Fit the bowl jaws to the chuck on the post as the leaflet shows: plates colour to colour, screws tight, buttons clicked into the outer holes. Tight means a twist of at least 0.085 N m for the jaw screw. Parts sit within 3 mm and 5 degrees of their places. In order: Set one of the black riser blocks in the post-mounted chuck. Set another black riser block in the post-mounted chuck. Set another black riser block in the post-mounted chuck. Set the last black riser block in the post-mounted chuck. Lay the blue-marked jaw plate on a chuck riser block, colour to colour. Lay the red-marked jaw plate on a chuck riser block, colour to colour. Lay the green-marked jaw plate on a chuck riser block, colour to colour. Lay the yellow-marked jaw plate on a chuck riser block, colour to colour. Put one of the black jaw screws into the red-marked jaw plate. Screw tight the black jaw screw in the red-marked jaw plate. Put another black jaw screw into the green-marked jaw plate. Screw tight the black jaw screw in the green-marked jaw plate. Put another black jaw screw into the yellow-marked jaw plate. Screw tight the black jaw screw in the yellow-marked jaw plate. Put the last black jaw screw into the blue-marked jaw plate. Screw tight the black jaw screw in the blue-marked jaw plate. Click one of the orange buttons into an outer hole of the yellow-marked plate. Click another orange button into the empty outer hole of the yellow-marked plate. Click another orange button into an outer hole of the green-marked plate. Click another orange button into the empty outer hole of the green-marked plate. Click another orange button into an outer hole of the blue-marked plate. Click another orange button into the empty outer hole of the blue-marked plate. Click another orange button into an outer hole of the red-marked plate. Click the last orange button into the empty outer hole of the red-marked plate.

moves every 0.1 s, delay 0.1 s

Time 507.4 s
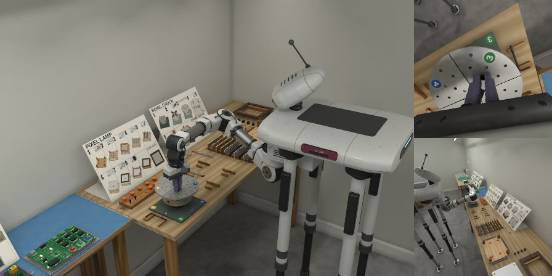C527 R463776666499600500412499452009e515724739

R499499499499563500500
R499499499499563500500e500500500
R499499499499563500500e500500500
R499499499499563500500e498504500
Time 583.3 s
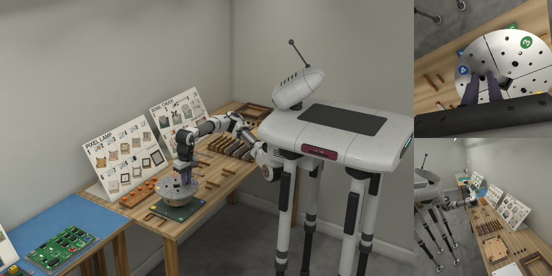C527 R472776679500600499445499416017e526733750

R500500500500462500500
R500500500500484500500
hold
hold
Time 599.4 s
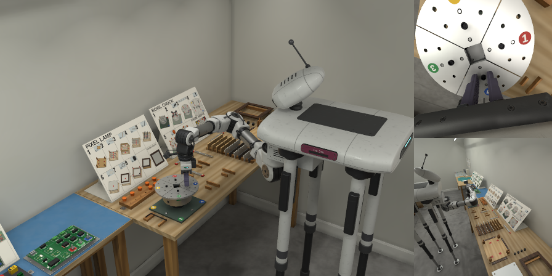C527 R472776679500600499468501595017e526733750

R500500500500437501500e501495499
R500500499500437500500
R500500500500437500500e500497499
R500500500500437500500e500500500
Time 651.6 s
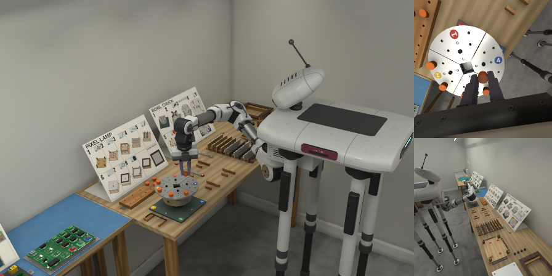C527 R476762675500600501599500515019e529717746

R521510489
R512515493
R506517497
R502515499
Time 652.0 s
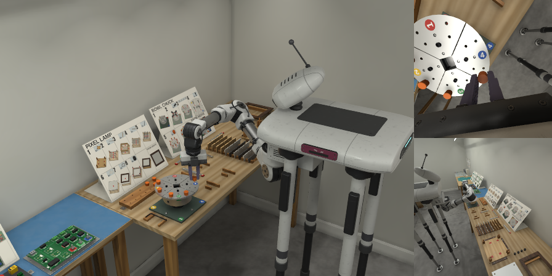C527 R482767672501600500599499515019e531718747

R500509500
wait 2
R500500500
R500501500
R500505500e498506502
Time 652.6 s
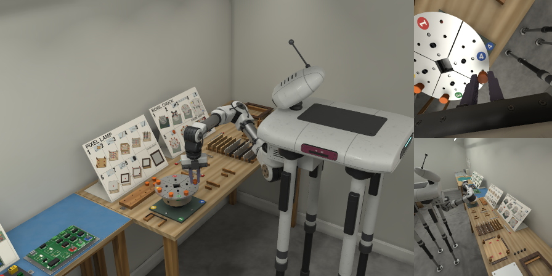C527 R482769672501600500599499515019e531719747

R500509499
R500510499
R500508499
R500507500
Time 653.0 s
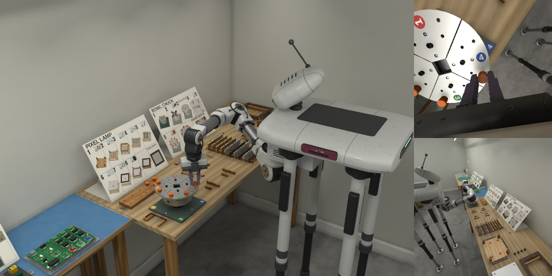C527 R482773672501600500599499515019e530721748

R500506500
R500508500
R500511500
R500513500
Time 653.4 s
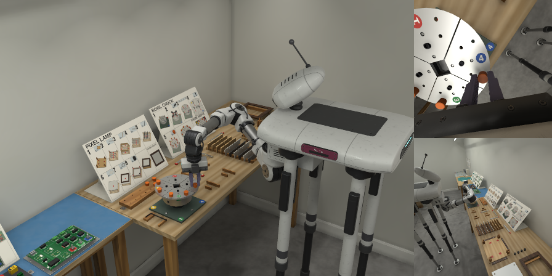C527 R482774672500600500599499515019e530721748

R500515500
R500512500
R500511500
R500506500
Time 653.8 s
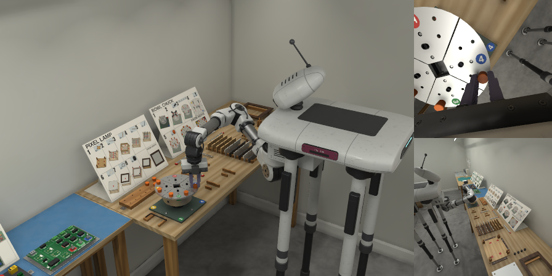C527 R482775672500600500599500515019e530722748

R500501500
R500500500
R500499500
hold
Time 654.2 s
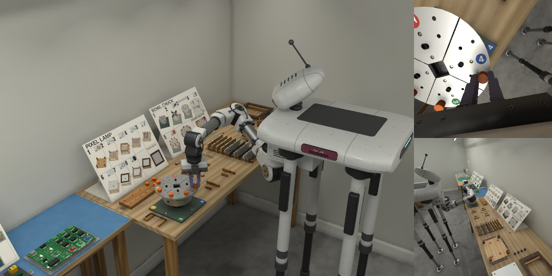C527 R482775672501600500599499515019e530722748

hold
R500499500500500500511
hold
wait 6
R500495500
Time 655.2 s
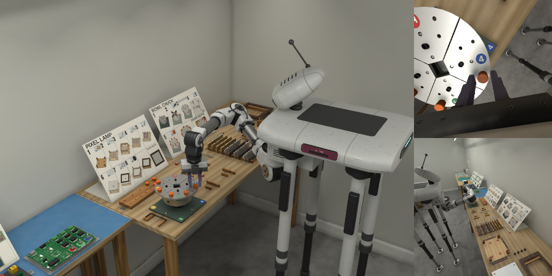C527 R482775672501600500599499515030e530721748

R500486500
R497480503
R493481508
R485487515
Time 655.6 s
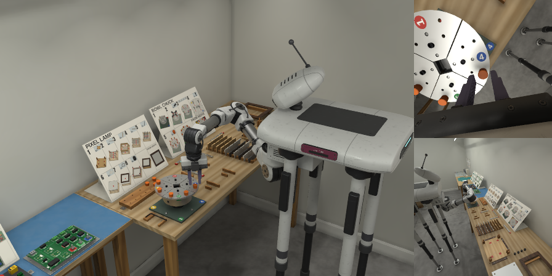C527 R481769673501600500599499515030e531719747

R477495523e500508503
R469500531
R464501537
R461500540
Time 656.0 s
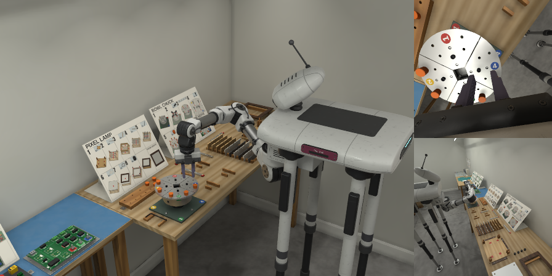C527 R471766683501600500599499515030e531722748

R460501541
R459501542
R458501542e487510497
R458501541
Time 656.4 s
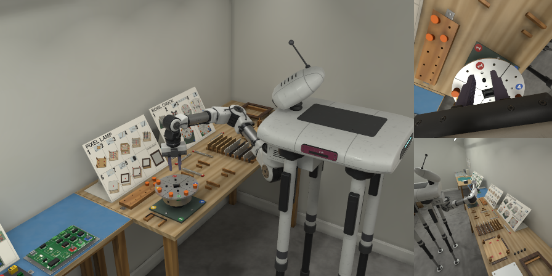C527 R456766698501600499599499515030e528724748

R459501541
R460502540
R462504538
R467511532
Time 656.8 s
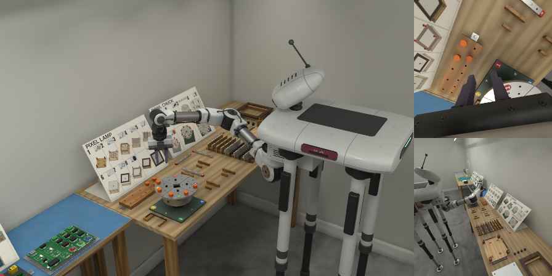C527 R437767716501600499599499515030e519728744

R475520524
R483529516
R491535509
R496535504
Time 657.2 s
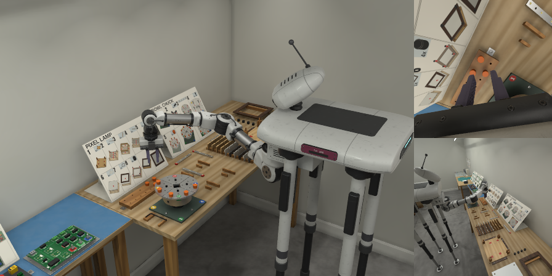C527 R428775726500600499599500515030e515734742

R499527501
R500517500
R500507499
hold
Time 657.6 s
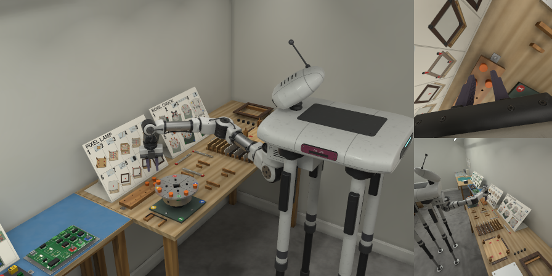C527 R427785726500600500599500515030e515737743

hold
hold
hold
R500508500
R501517501501500500500
